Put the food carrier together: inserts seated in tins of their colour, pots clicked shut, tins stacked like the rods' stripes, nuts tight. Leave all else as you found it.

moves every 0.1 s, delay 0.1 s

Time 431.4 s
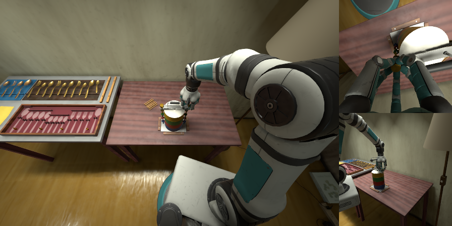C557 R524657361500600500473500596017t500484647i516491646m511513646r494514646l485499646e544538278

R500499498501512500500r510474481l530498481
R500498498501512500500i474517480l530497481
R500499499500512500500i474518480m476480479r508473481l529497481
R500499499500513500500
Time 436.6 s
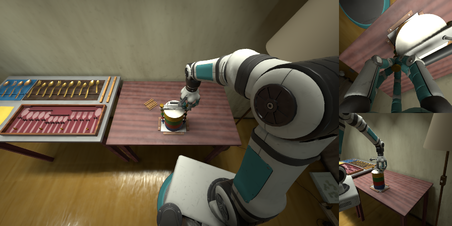C557 R524657361500600500500500600018t500484646i515491646m514510646r496515646l485499646e544538278

Rt500505497i493506496m492495496r502492496l509499496
R500497499t500499500i500499500m500500501r499500500l500502500
R500498499500501500500m500501500r499500500l499501500
R500499499500496500500i500501500r499500500
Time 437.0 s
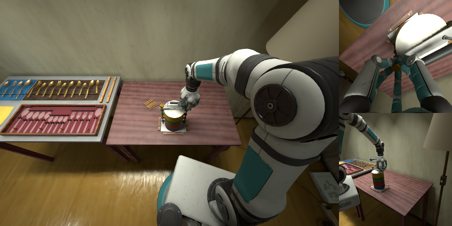C557 R524656361500600500500500600021t500482646i517489647m516511647r496518646l483501646e544538278

R500500499500482500500t500500499i501501499m500501499r499499499l500498499
R500499499501469500500t500497499i503500499m501502499r498501499l498498499
R500499499501464500500t500493499i507500499m503506499r493504499l493495499
R501499499500466500500t500493500i507501500m501507500r491505500l493493500
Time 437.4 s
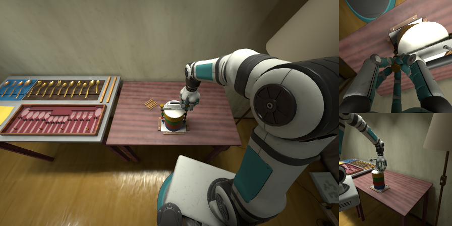C557 R524656362500600500467500595024t500480646i518490646m516513646r494518646l481499646e544538278

R501499499500479500500t500496501i505502501m499506501r492503501
R501499498500493500500m499504501r496500501l498496501
R500499498t500501501m499502501
Rm500502500
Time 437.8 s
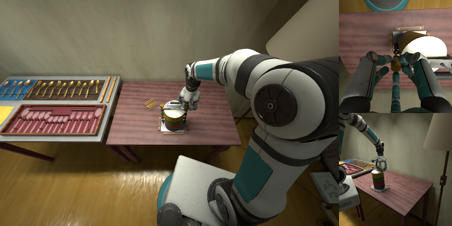C557 R524656362500600500444500583035t500474647i524492647m514520646r486521647l475492646e544538278

Rl501500500
Rm501501500
R501499499500498500500t500504500i496501500m499497500r502497500l503501500
R501499498500494500500t500506500i495502500m498496500r502496500l504501500
R500499498500494500500i495502500r503496500l504501500
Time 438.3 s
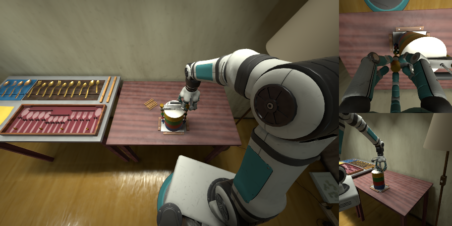C557 R524656362500600500442500582032t500477647i523492647m514521647r486520647l477493647e544538278

R500499498500497500500t500506500i495502500m498495500r503496500l505501500
Rt500504500i495502500m499494500r503496500l505502500
Rt500501499i494502500m499494500r503495500l505502500
R501500498500502500500i499500499m498493499r503495500l505502500
